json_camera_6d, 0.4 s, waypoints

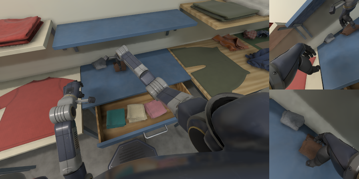R -128 -203 818, -2 50 86, -33 -82 47, 82, tips 15 -2 124, 21 96 125, 4 95 125, -13 95 122, -27 96 106. L -317 6 596, -14 13 98, 26 96 -9, 41, tips 15 -19 125, 21 -74 125, 4 -75 125, -12 -75 122, -28 -77 110. Base. Head -18 56. Camera 1430, 0 -56 -83
{"right": {"position": [-0.128, -0.203, 0.818], "rotation": [-0.942, 0.277, -0.187, -0.334, -0.819, 0.467], "gripper": 0.082, "thumb": [0.015, -0.002, 0.124], "index": [0.021, 0.096, 0.125], "middle": [0.004, 0.095, 0.125], "ring": [-0.013, 0.095, 0.122], "little": [-0.027, 0.096, 0.106]}, "left": {"position": [-0.317, 0.006, 0.596], "rotation": [0.954, -0.247, 0.172, 0.264, 0.961, -0.085], "gripper": 0.041, "thumb": [0.015, -0.019, 0.125], "index": [0.021, -0.074, 0.125], "middle": [0.004, -0.075, 0.125], "ring": [-0.012, -0.075, 0.122], "little": [-0.028, -0.077, 0.110]}, "base": [0.000, 0.000, 0.000], "head": [-0.315, 0.976]}

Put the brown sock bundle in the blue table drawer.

{"right": {"position": [-0.130, -0.187, 0.854], "rotation": [-0.940, 0.282, -0.191, -0.340, -0.817, 0.466], "gripper": 0.083, "thumb": [0.015, -0.002, 0.125], "index": [0.020, 0.096, 0.125], "middle": [0.004, 0.096, 0.125], "ring": [-0.013, 0.095, 0.121], "little": [-0.027, 0.097, 0.106]}, "left": {"position": [-0.317, 0.006, 0.597], "rotation": [0.954, -0.246, 0.173, 0.264, 0.961, -0.085], "gripper": 0.041, "thumb": [0.015, -0.018, 0.125], "index": [0.021, -0.074, 0.125], "middle": [0.004, -0.075, 0.125], "ring": [-0.012, -0.075, 0.122], "little": [-0.028, -0.077, 0.109]}, "base": [0.000, 0.000, 0.000], "head": [-0.312, 0.975]}
